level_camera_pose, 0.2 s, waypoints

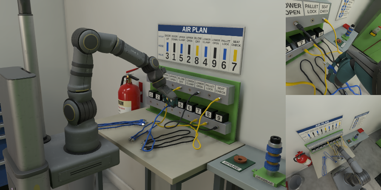R 125 405 1202, 6 92 40, 71 24 -66, 3, tips 15 27 92, 15 46 93, 5 38 52. Base. Camera 1426, 0 28 96, 100 0 0
R531601550506592540571524434003t500500500i500500500m500500500 B500500500

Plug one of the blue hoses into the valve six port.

R535598563507584554563538432000t504528480i507476476
